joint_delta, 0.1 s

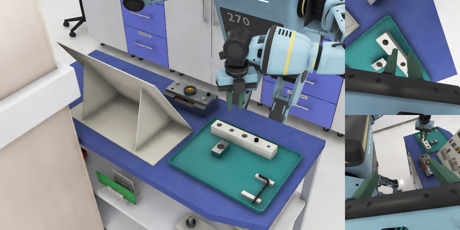R joints 55 60 21 135 -44 86 -12, 261 -233 350, 8 88 -46, 100 -8 3, 110. L joints 110 40 -87 109 -90 93 -65, 459 167 101, 1 0 -100, -72 69 0, 21. Torso joints 455. Base. Camera 1270 663 839, -57 -53 -63, -65 76 -6

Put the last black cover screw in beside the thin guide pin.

R499499500500500501500500 L505523492491503496648500 B500500500
